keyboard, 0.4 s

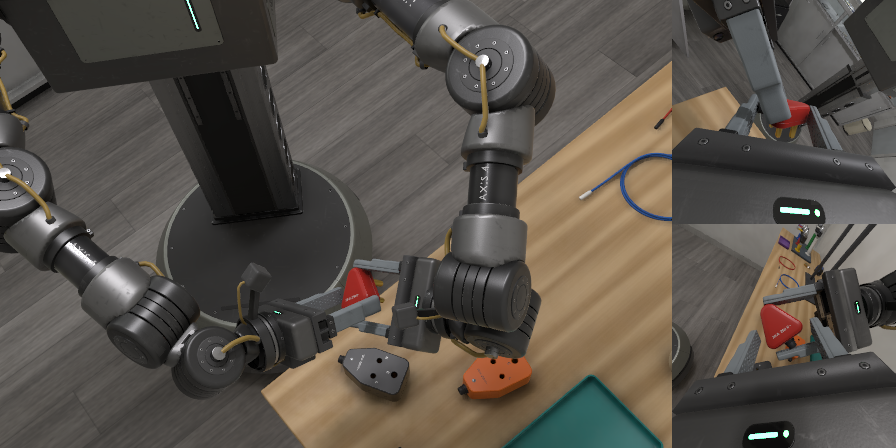R -81 914 411, 77 39 51, 63 -63 -46, 70. L -72 924 426, -81 44 38, 23 -36 90, 65. Camera 1154, -10 86 50, 99 11 0

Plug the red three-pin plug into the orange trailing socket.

R> d5 f3 w3 L> x6
